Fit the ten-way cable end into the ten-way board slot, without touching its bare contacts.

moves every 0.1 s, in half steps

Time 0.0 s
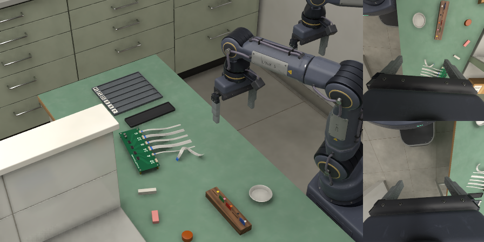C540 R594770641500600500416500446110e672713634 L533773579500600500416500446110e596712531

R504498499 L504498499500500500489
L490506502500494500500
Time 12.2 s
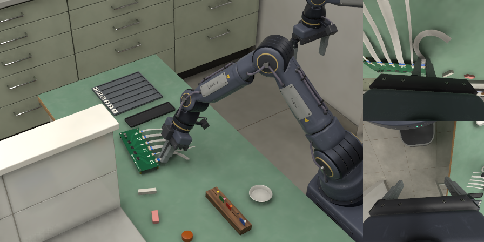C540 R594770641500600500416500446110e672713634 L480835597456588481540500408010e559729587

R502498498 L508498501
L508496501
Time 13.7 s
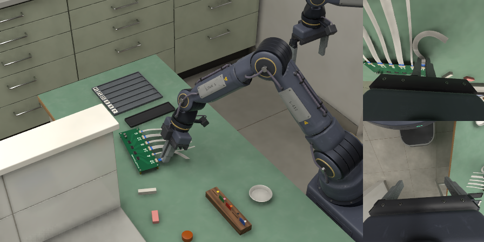C540 R594770641500600500416500446110e672713634 L482835597462591484540500408010e557728582

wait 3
L500496500
L498496498502500502500
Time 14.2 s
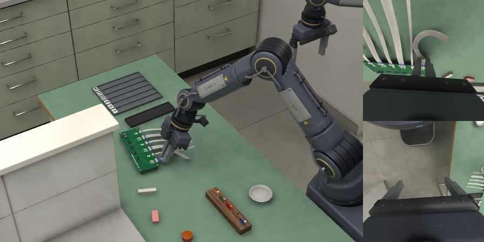C540 R594770641500600500416500446110e672713634 L481835597462591484540501408010e557728582

L497498496
L497498496
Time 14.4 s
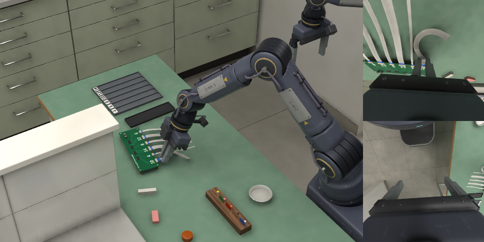C540 R594770641500600500416500446110e672713634 L481835597462591485540502408010e557728582

L495498497
L495498495
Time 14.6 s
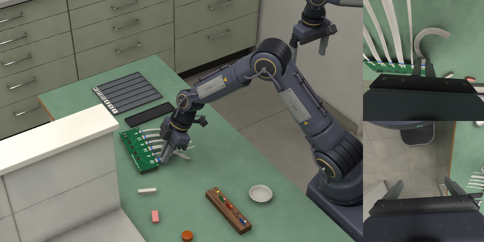C540 R594770641500600500416500446110e672713634 L481835597462591485540501408010e556729582

L495498495
L493498493
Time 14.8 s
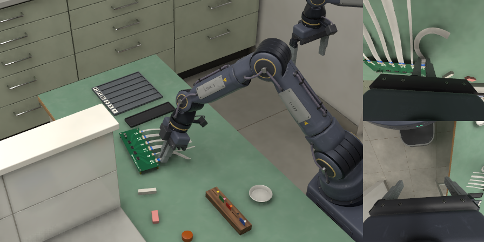C540 R594770641500600500416500446110e672713634 L480835597462591485540502408010e556729582

hold
hold
R502500500 L495498493
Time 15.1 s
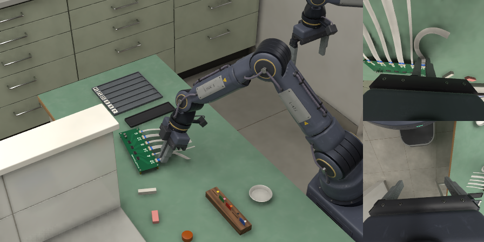C540 R594770641500600500416500446110e672713634 L480835596462591485540502408010e556729581

L496498490500500502500
hold
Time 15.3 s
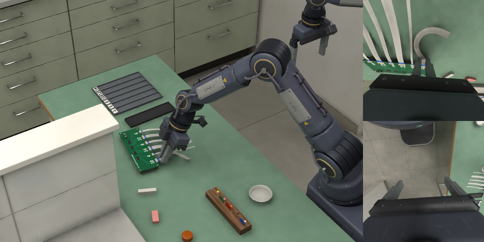C540 R594770642500600500416500446110e672713634 L480835596462591486539502408010e556729581

hold
L495498495
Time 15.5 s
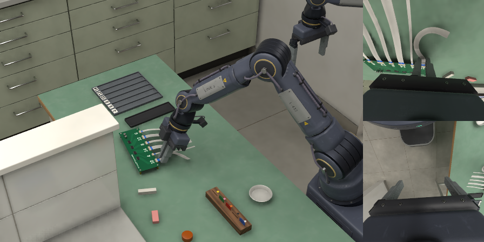C540 R594770642500600500416500446110e672713634 L480835596462591486539502408010e556729581

L493498497
L491498497
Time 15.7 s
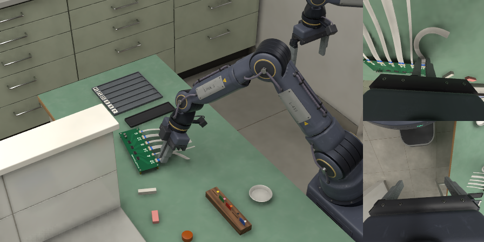C540 R594770641500600500416500446110e672713634 L480835596462591486540502408010e556729581

hold
L493498495
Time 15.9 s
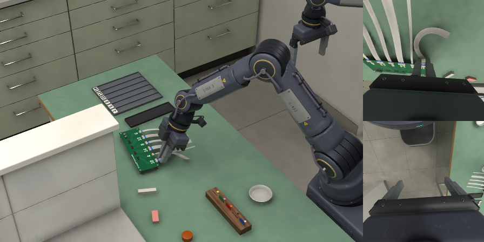C540 R594770641500600500416500446110e672713634 L480835596462591485540502408010e556729581

L497498494
R502498498
hold
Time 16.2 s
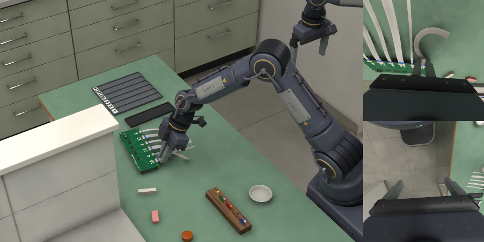C540 R594770641500600500416500446110e672713634 L480835596462591486540502408010e556729581

hold
hold
L495498493
L493498493
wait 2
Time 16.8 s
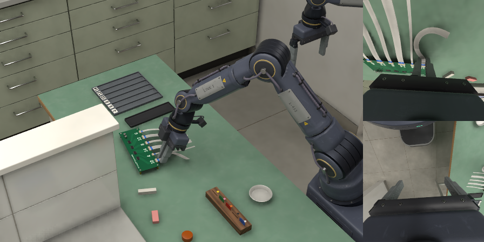C540 R594770641500600500416500446110e672713634 L480835596462592486540502408010e556729581

L495498495
L499498496
L502498498
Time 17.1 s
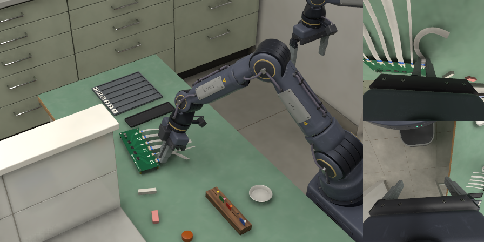C540 R594770641500600500416500446110e672713634 L480835596462591486540502408010e556729581

L504498499
L506498499
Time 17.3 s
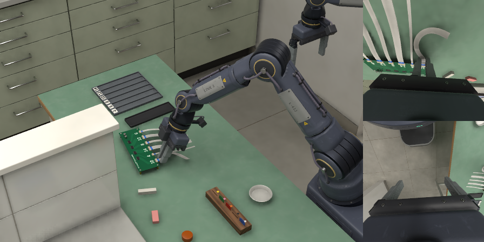C540 R594770641500600500416500446110e672713634 L480835596462591486540502408010e556729581

hold
hold
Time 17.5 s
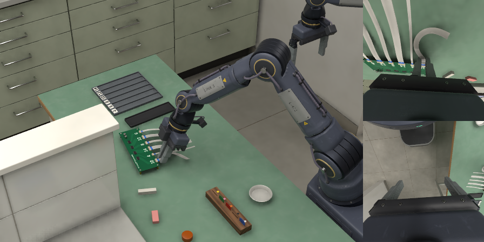C540 R594770641500600500416500446110e672713634 L480835596461591485540502408010e556729581

L504498499500500500507
hold
hold
